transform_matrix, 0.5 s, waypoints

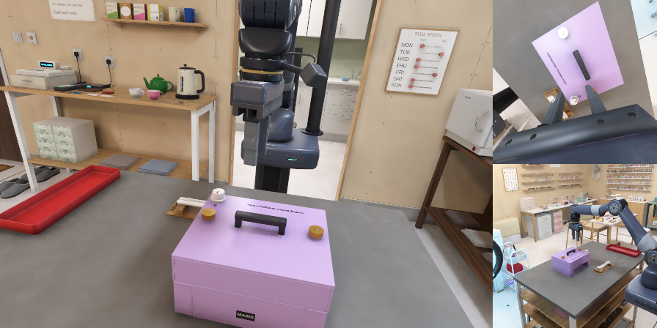R 656 23 1124, -1 0 -100, 99 -17 -1, 42. Base. Camera 1094 84 1290, -91 -16 -39, -20 98 6
matrix: 0.167 0.986 -0.013 0.656 0.986 -0.167 -0.002 0.023 -0.004 -0.012 -1.000 1.124; gripper: 0.042
base: 0.000 0.000 0.000

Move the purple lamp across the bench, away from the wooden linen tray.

matrix: -0.001 1.000 -0.006 0.691 1.000 0.001 -0.006 0.042 -0.006 -0.006 -1.000 1.101
